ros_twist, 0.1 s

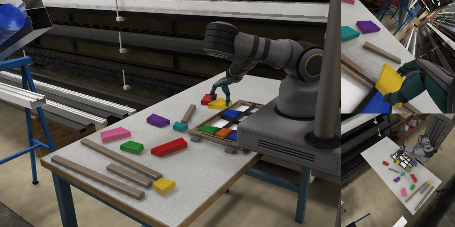R 405 -101 68, 0 0 -100, 99 -12 0, 52, tips 13 7 105, 18 71 106, 4 72 105. Base. Camera -272 1011 575, 59 -70 -39, -77 -63 -4

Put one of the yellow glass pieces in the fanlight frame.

twist: {linear: {x: -0.185, y: -0.209, z: -0.007}, angular: {x: -0.08, y: 0.03, z: 0.19}}
gripper: {position: 0.038}
thumb: {thumb_x: 0.000, thumb_y: 0.000, thumb_z: 0.000}
index: {index_x: 0.000, index_y: 0.000, index_z: 0.000}
middle: {middle_x: 0.000, middle_y: 0.000, middle_z: 0.000}
cmd_vel: {linear: {x: 0.000, y: 0.000}, angular: {z: 0.00}}
